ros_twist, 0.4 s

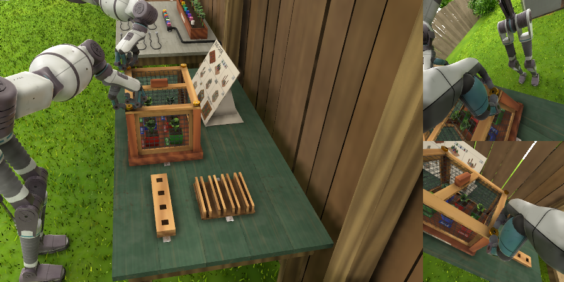R 538 -185 251, -1 2 -100, 100 1 -1, 9, tips 25 37 132, 26 78 135, 9 55 79. L 540 168 254, 1 -1 -100, 70 71 0, 10, tips 25 -36 133, 26 -76 136, 9 -56 78. Base. Camera 576 -1374 939, 18 80 -58, 98 -20 3

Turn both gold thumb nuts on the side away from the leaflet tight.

right_twist: {linear: {x: -0.005, y: -0.001, z: 0.000}, angular: {x: -0.01, y: 0.00, z: -1.00}}
right_gripper: {position: 0.008}
right_thumb: {thumb_x: 0.000, thumb_y: -0.014, thumb_z: 0.004}
right_index: {index_x: -0.002, index_y: 0.015, index_z: 0.005}
right_middle: {middle_x: 0.000, middle_y: 0.000, middle_z: 0.000}
left_twist: {linear: {x: -0.003, y: -0.002, z: 0.002}, angular: {x: 0.00, y: 0.00, z: -0.95}}
left_gripper: {position: 0.009}
left_thumb: {thumb_x: 0.002, thumb_y: 0.010, thumb_z: 0.006}
left_index: {index_x: -0.003, index_y: -0.023, index_z: 0.010}
left_middle: {middle_x: 0.000, middle_y: 0.000, middle_z: 0.000}
cmd_vel: {linear: {x: 0.000, y: 0.000}, angular: {z: 0.000}}
